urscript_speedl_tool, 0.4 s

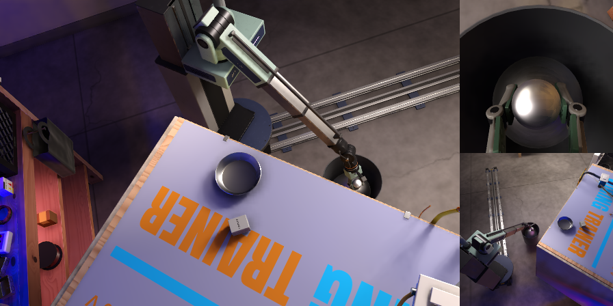R 320 2086 791, 22 90 -39, -86 0 -50, 47. Base. Camera 2446, -15 89 44, 99 16 0

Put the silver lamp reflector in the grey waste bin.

speedl(in_tool([-0.092, 0.001, 0.189, 0.00, 0.00, 0.00]), a=5)
rq_move(145)
set_base([0.000, 0.000, 0.000])
